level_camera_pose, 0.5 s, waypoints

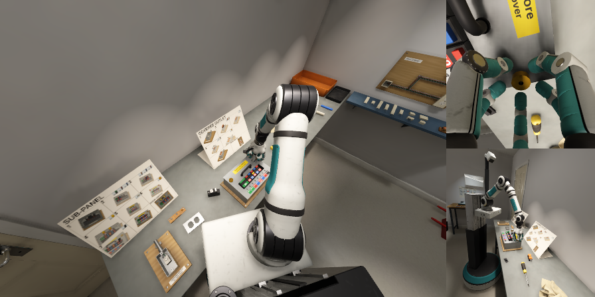R 213 802 589, 0 100 1, 40 0 92, 43, tips 0 -30 147, 28 -9 146, 17 24 147, -17 24 147, -28 -9 147. Base. Camera 921, 0 77 64, 100 0 0
R553701397500600501540500592043t500500500i500500500m500500500r500500500l500500500 B500500500

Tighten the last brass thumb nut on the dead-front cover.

R553701397499600500441500581043m500501500
